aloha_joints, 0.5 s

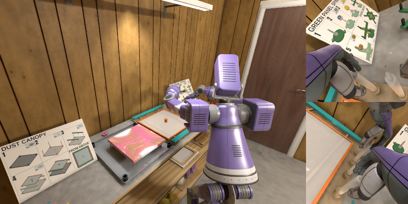R joints 106 17 -77 75 70 -62 16, 615 47 1007, 0 0 -100, 74 67 0, 38, tips 15 21 125, 23 73 125, 6 74 126, -10 40 66. L joints 104 21 -66 51 60 -63 15, 727 146 1006, 0 0 -100, -98 21 0, 37, tips 15 -21 124, 24 -73 125, 6 -73 125, -10 -40 66. Torso joints 445. Base. Camera -733 492 1644, 91 -6 -40, -6 -100 1
[1.808, 0.374, -1.144, 0.887, 1.049, -1.099, 0.255, 0.39, 0.015, -0.021, 0.124, 0.024, -0.073, 0.125, 0.006, -0.073, 0.125, -0.010, -0.040, 0.066, 1.845, 0.295, -1.352, 1.301, 1.221, -1.074, 0.274, 0.39, 0.015, 0.021, 0.125, 0.023, 0.073, 0.125, 0.006, 0.074, 0.126, -0.010, 0.040, 0.066, 0.445, 0.000, 0.000, 0.000]

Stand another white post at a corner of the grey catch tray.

[1.803, 0.376, -1.146, 0.890, 1.049, -1.092, 0.258, 0.39, 0.015, -0.021, 0.124, 0.024, -0.073, 0.125, 0.007, -0.073, 0.125, -0.010, -0.040, 0.065, 1.839, 0.295, -1.354, 1.301, 1.215, -1.068, 0.275, 0.39, 0.015, 0.020, 0.125, 0.023, 0.072, 0.125, 0.006, 0.074, 0.125, -0.010, 0.040, 0.066, 0.445, 0.000, 0.000, 0.000]
